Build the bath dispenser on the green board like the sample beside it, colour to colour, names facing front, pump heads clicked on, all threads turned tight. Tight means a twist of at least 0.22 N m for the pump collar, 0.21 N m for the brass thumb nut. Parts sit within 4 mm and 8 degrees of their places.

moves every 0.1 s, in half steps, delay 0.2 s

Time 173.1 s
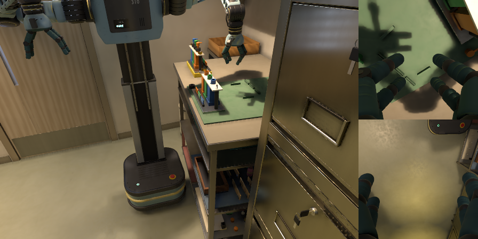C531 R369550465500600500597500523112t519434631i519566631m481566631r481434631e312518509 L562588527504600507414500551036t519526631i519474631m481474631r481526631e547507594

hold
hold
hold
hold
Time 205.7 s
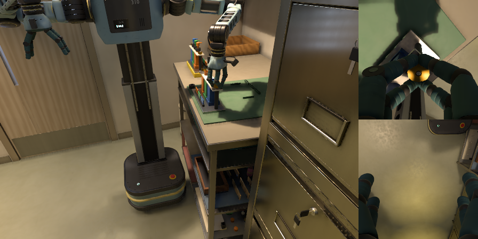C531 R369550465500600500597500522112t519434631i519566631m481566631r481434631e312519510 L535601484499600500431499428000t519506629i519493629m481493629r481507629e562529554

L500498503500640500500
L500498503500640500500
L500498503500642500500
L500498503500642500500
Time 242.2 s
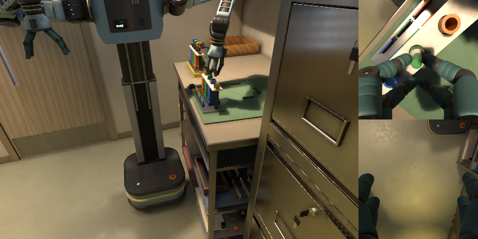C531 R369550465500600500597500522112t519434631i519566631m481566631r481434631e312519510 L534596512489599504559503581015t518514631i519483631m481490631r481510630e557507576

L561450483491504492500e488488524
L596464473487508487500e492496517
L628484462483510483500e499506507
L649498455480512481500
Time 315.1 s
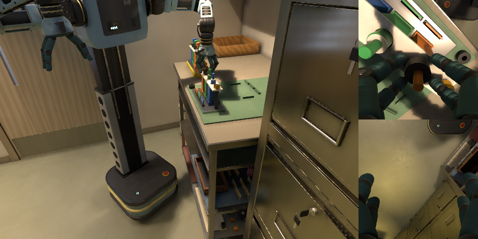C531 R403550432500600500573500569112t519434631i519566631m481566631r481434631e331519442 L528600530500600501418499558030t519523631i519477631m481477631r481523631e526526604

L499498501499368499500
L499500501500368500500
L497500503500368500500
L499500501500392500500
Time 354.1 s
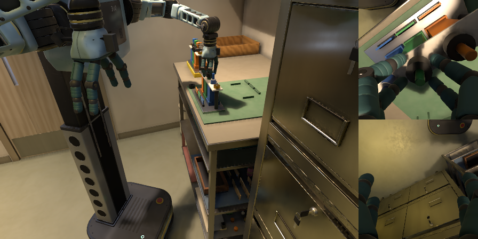C531 R454550361500600500531500595112t519434631i519566631m481566631r481434631e386519335 L530598514500600500533500594029t519523631i519477631m481477631r481523631e480527571

hold
L499500501
hold
Lt500495500i500505500m500505500r500495500
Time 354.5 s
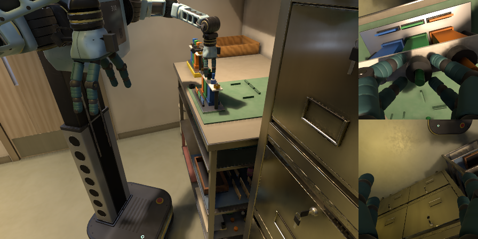C531 R454550361500600500531500595112t519434631i519566631m481566631r481434631e386519335 L530598514500600500510500599029t519523631i519477631m481477631r481523631e481526571

hold
Li500505500m500505500r500495500
Lt500495500i500505500m500505500r500495500
L497498500500508500500t500495500i500505500m500505500r500495500
L497498500500546500500t500497499i500505498m500505498r500495498
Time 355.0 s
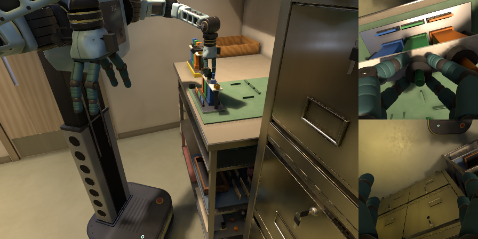C531 R454550361500600500531500595112t519434631i519566631m481566631r481434631e386519335 L530598514500600500511500599020t519518631i519482631m481481631r481518631e481526571

L497500500500590500500t500493497i500512495m500512495r500488495
L497500500500624500500t500489495i500518492m500518492r500482492
L497498500500638500500t500488495i500520491m500519491r500480491
L497498500500642500500t500487494i500521490m500521490r500478489
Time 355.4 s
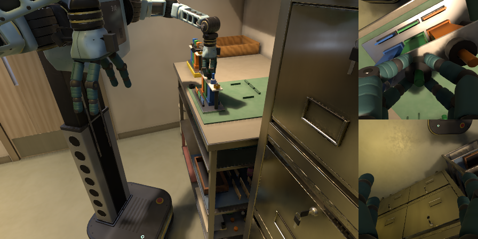C531 R455550361500600500531500595112t519434631i519566631m481566631r481434631e386519335 L530598514500600500539500592012t519514630i519486630m481486630r481515630e481527571

L499498501500644500500t499486493i500523488m500523488r500476487
L499498501500646500500
L497498500500646500500t499487494r500476488
L497498500500644500500
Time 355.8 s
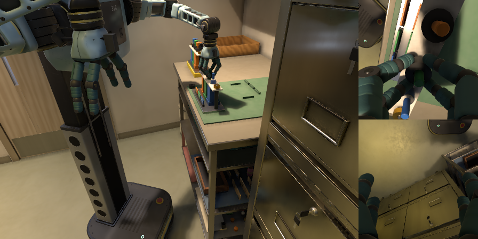C531 R455550361500600500531500595112t519434631i519566631m481566631r481434631e386519336 L530598514500600500593500536009t519513629i519487630m481487630r481514630e481527571

L497498500500644500500
L497496500500644500500
L497496500499646499500
L497498500499646499500
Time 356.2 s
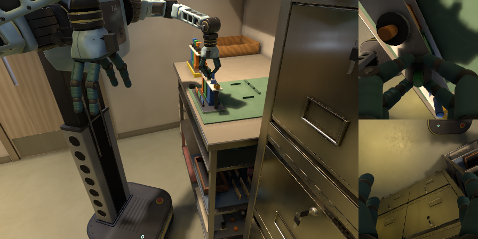C531 R455550361500600500531500595112t519434631i519566631m481566631r481434631e386519336 L530598514499600500590501456009t519513629i519487630m481487630r481513630e481527571

L497498500499644499500e504492499
L497498500500644500500
L499496499500644500500
L497498500500644500500
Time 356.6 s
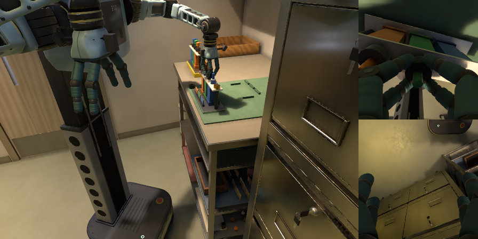C531 R455550361500600500531500595112t519434631i519566631m481566631r481434631e386519336 L530598515500600500528500404009t519513629i519487630m481487630r481513630e480527571

L497498500500644500500
L497498500500644500500
L497498500500646500500
L497498500500646500500
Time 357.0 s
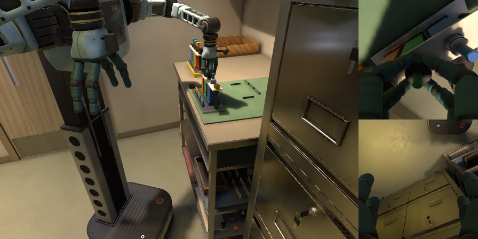C531 R455550361500600500531500595112t519434631i519566631m481566631r481434631e386519336 L530599515500600500449500414009t519513629i519487630m481487630r481513630e481526571

L497498500499646501500
L497498500499644501500
L497498500500644500500
L497498500500644500500
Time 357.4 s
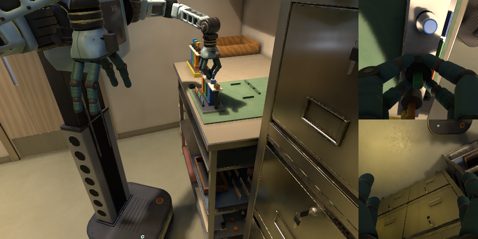C531 R455550361500600500531500595112t519434631i519566631m481566631r481434631e386519336 L530599514500600500402500480009t519513629i519487630m481487630r481513630e481527571

L497498500500638500500
L497496500500598500500
L497496500500554500500
hold
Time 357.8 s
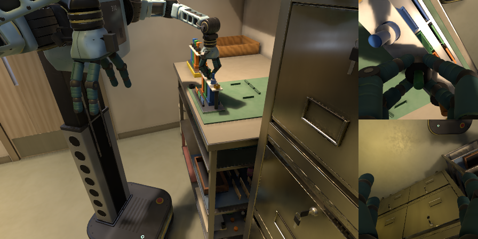C531 R455550361500600500531500595112t519434631i519566631m481566631r481434631e386519336 L530599514500600500417500556009t519513629i519487630m481487630r481513630e481527571

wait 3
Lt500494498i500512495m500512495r500488495
Lt500499500i500499500m500501500r500501500
Lt500502500i500498500m500498500r500502500
L497498500500492500500t500504500i500496500m500496500r500504500
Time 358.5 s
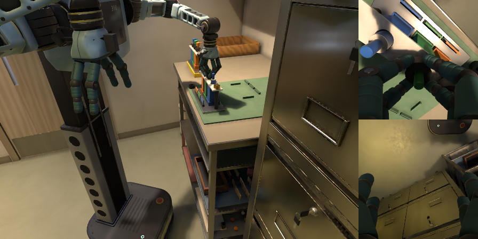C531 R455550361500600500531500595112t519434631i519566631m481566631r481434631e386519335 L530599514500600500426500568010t519513629i519487630m481487630r481514630e481527571

L497498500500456500500t499507500i500494500m500493500r500506500
L497498500500412500500t499508500i500492500m500492500r500507500
L497498500500376500500t499506501i500493501r500506501e504496499
L499500501500362500500t500503501i500496501m500497501
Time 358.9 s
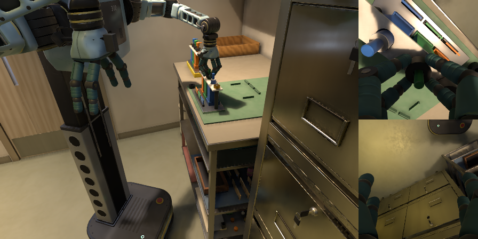C531 R454550361500600500531500595112t519434631i519566631m481566631r481434631e386519336 L530598514500600500422500563018t519517630i519483630m481483630r481518630e481527571

L499500501500358500500r500501500
L499500501500356500500
L497498500500356500500
L497498500500356500500
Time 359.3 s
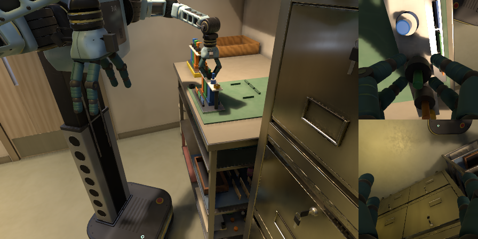C531 R454550361500600500531500595112t519434631i519566631m481566631r481434631e386519335 L530598514500600500400500495030t519523631i519477631m481477631r481523631e481526571

L497498500500356500500
L497500500500356500500
L499500501500356500500
L499500501501356499500
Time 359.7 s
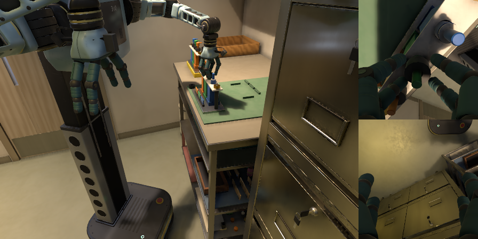C531 R454550361500600500531500595112t519434631i519566631m481566631r481434631e386519335 L530598514499600500435500424030t519523631i519476631m481477631r481523631e481527571

L499498501501356499500
L497498500501358499500e503492500
L497498500500358500500
L497498500500356500500
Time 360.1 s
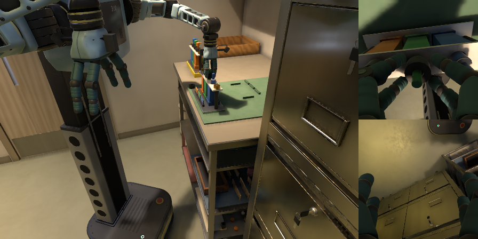C531 R454550361500600500531500595112t519434631i519566631m481566631r481434631e386519335 L530599514500600500512500401030t519523631i519476631m481477631r481523631e481527571

L499500501500356500500
L499500501500356500500
L499500501500356500500
L497500500500356500500
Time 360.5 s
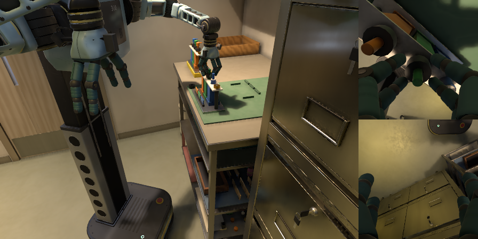C531 R454550361500600500531500595112t519434631i519566631m481566631r481434631e386519336 L530598514500600500581500441030t519523631i519476631m481477631r481523631e481526571

L497498500500356500500
L497498500500356500500
L499498501500356500500
L499500501500358500500
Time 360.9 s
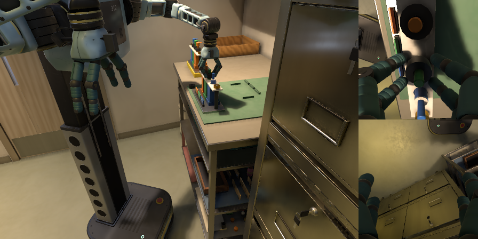C531 R454550361500600500531500595112t519434631i519566631m481566631r481434631e386519336 L530598514500600500596500528030t519523631i519476631m481477631r481523631e480527571

L499500501500358500500
L497500500500364500500
L497498500500402500500
L497498500500446500500
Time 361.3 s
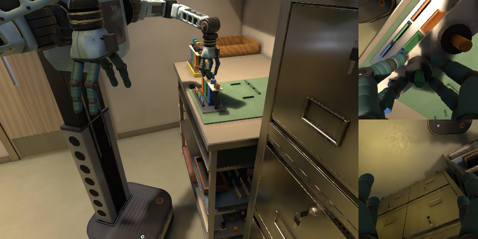C531 R454550361500600500531500595112t519434631i519566631m481566631r481434631e386519335 L530598514500600500554500584030t519523631i519476631m481477631r481523631e480527571

hold
hold
hold
L499500501500500500500
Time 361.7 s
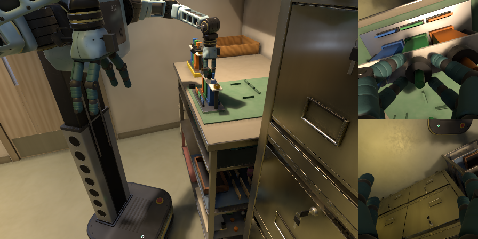C531 R454550361500600500531500595112t519434631i519566631m481566631r481434631e386519335 L530598514500600500514500599030t519523631i519476631m481477631r481523631e480527571

Lt500490501i500505500m500506500r500491501
hold
Lt500495500i500505500r500496500
Lt500497500i500505500m500506500r500496500
L499498499500524500500i500505500r500499500
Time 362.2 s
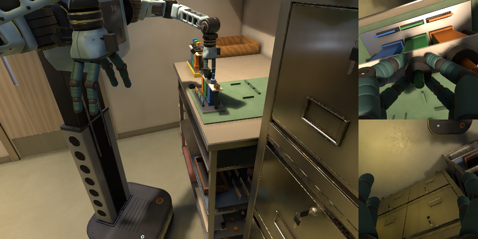C531 R454550361500600500531500595112t519434631i519566631m481566631r481434631e386519335 L530599515500600500513500599019t519515632i519480631m481481631r481516632e480527571

L499498499500568500500t500495498i500504498m500505498r500494498
L497500500500610500500t500491496i500510496m500511495r500487495
L497500500500634500500t500489495i500513494m500514493r500483493
L497498500500642500500t499491496e503494500
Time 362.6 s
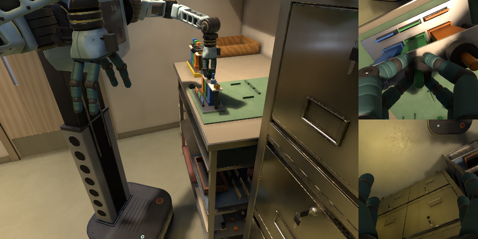C531 R454550361500600500531500595112t519434631i519566631m481566631r481434631e386519335 L530599514500600500533500594014t519514631i519484631m481485631r481516631e480527571

L497498500500642500500t499491496i500514494m500515493r500483492
L497498500500644500500t499490496i500516494m500517493r500482492
L497498500500644500500t499489495i500517493m500518492r500481491
L497498500499644499500i500517492
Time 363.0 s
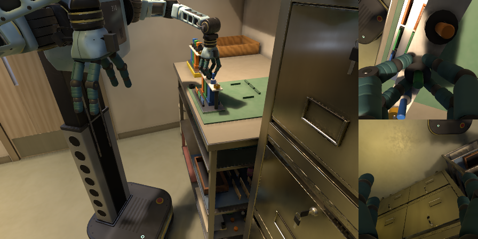C531 R455550361500600500531500595112t519434631i519566631m481566631r481434631e386519336 L530599514500600500590500543010t519512630i519485630m481486630r481514630e481527571

L497498500499644499500r500481491
L497498500499644499500i500516493
L497496500500644500500m500518492
L497498500500644500500
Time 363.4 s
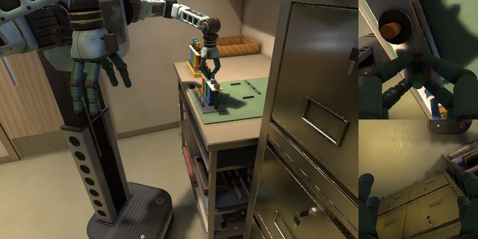C531 R455550361500600500531500595112t519434631i519566631m481566631r481434631e386519336 L530599514500600500593500463009t519512630i519486630m481486630r481513630e481527571

L497498500500644500500
L496498501500644500500
L496498501500644500500e503494500
L497498500500644500500
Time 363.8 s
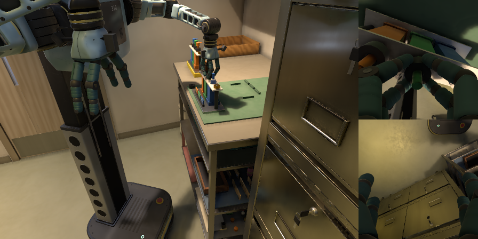C531 R455550361500600500531500595112t519434631i519566631m481566631r481434631e386519335 L530599514499600500536500407009t519512630i519486630m481486630r481513630e481527571

L497498500499644499500
L497496500499644499500
L496498501500644500500
L497498500500644500500
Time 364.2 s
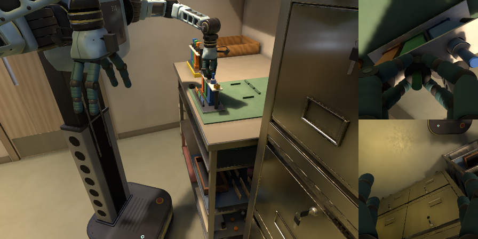C531 R455550361500600500531500595112t519434631i519566631m481566631r481434631e386519335 L530599514500600500448500415010t519512630i519486630m481486630r481513630e481527571

L497498500500644500500
L497498500500644500500
L497498500500644500500
L497498500500644500500
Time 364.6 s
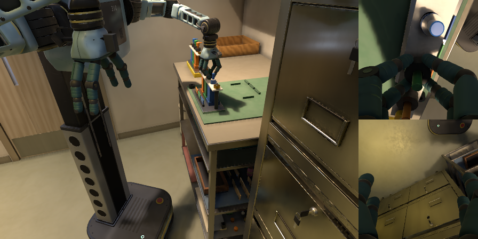C531 R455550361500600500531500595112t519434631i519566631m481566631r481434631e386519335 L530599514500600500402500480010t519512630i519486630m481486630r481513630e481527571

L497498500500644500500
L497498500500618500500
L497496500500576500500
hold
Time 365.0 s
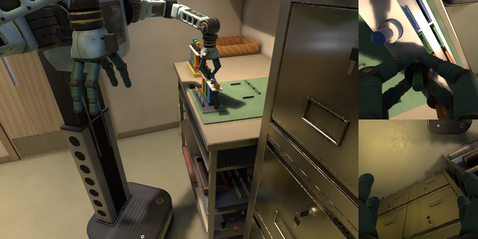C531 R455550361500600500531500595112t519434631i519566631m481566631r481434631e386519335 L530599514501600500413500549010t519512630i519486630m481486630r481513630e481527571

Lt499491497i500513495m500515494r500483492
Lt499493498i500510496m500512495r500486494
hold
Lt499495498i500508497m500509497r500489496
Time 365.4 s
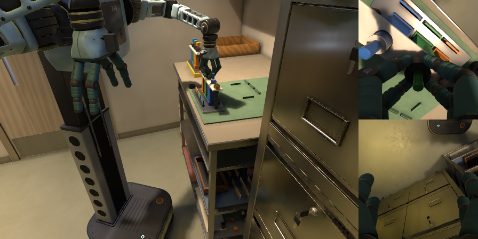C531 R455550361500600500531500595112t519434631i519566631m481566631r481434631e386519335 L530599514500600500427500568010t519512630i519486630m481486630r481513630e480527571

L499498499t500498499i500503499m500503499r500496499
Lt500501500i500499500m500499500r500501500
Lt500503500i500497500m500497500r500503500
L499498499500492500500t500505500i500495500m500495500r500505500e506494497
L499498499500454500500t500510500i500492500m500492500r500508500
L499498501500412500500t499510500m500492500r500509500
L499500501500378500500t499506500i500496501m500496500r500505500
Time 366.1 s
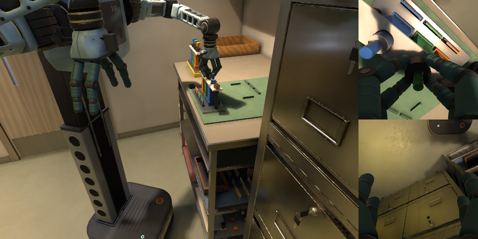C531 R455550361500600500531500595112t519434631i519566631m481566631r481434631e386519335 L530599514500600500425500566018t519516631i519482630m481482631r481517631e481527571

L499498501500364500500t499501500m500499500r500502500
L499498501500358500500
L497500500500358500500
L497500500500358500500
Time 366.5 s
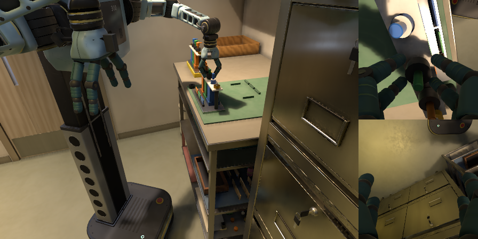C531 R454550361500600500531500595112t519434631i519566631m481566631r481434631e386519335 L530599514500600500400500506031t518524631i519476631m481476631r481524631e481527570

L497500500500358500500
L499498501500358500500
L499498501500358500500
L499498501500358500500
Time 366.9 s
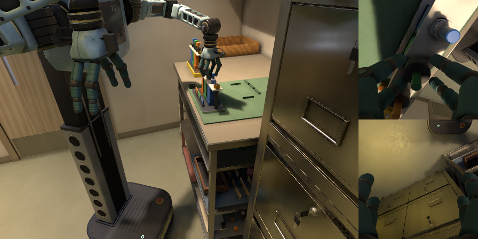C531 R454550361500600500531500595112t519434631i519566631m481566631r481434631e386519335 L530599514500600500427500432030t518523631i519476631m481477631r481524631e481527570

L497500500500358500500e504494499
L497500500501358499500
L497498500501358499500
L497498500500356500500
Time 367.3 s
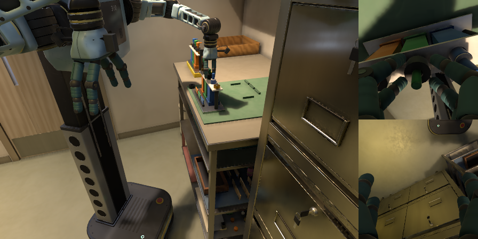C531 R454550361500600500531500595112t519434631i519566631m481566631r481434631e386519335 L530599514499600500509500400030t518523631i519476631m481477631r481524631e481527570

L499498501500356500500
L499500501500358500500
L499500501500358500500
L497500500500358500500
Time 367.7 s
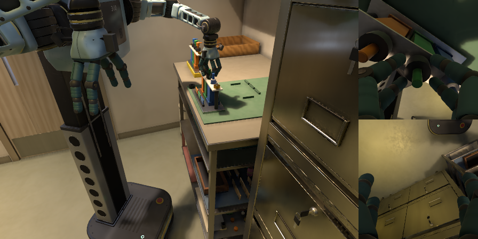C531 R454550361500600500531500595112t519434631i519566631m481566631r481434631e386519335 L530599514500600500572500431030t518523631i519476631m481477631r481524631e481527570

L497498500500358500500
L497498500500358500500
L499498501500358500500
L499500501500358500500
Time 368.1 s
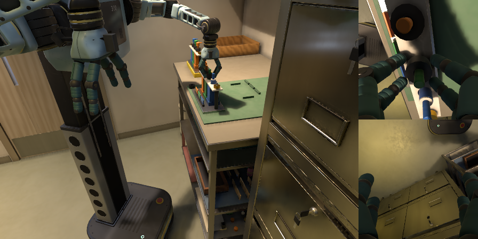C531 R455550361500600500531500595112t519434631i519566631m481566631r481434631e386519335 L530599514500600500600500504030t518523631i519476631m481477631r481524631e481527571

L499500501500358500500
L497500500500358500500
L497498500500364500500e506494497
L497498500500402500500
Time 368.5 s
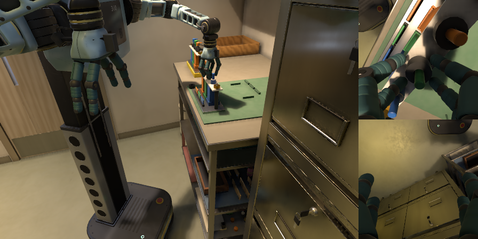C531 R454550361500600500531500595112t519434631i519566631m481566631r481434631e386519335 L530599514500600500566500575030t518523631i519476631m481477631r481524631e481528571

L499498501500446500500
hold
hold
hold
